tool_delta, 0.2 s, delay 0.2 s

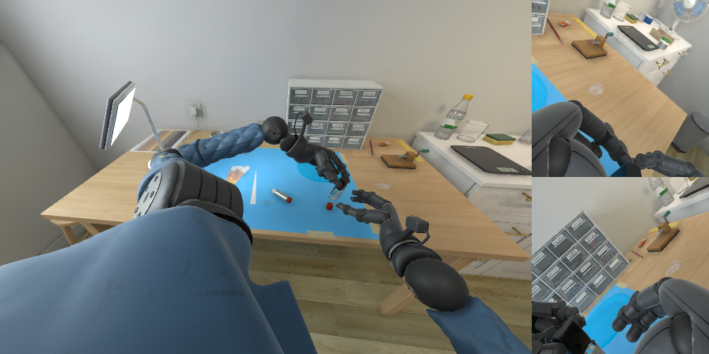R 222 344 326, -62 24 75, 78 10 61, 53, tips 17 12 124, 27 82 125, 6 82 125, -13 40 67. L 199 303 364, 50 49 -72, -69 -28 -67, 9, tips 16 -28 123, 25 -62 125, 6 -45 63, -14 -43 56. Camera 472, 0 62 78, 100 0 0

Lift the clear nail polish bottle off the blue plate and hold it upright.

R511499516499485498489t500506500i500494500m500493500r500500500 L500500500500500500491t506477492i498522491m500500500r500501500
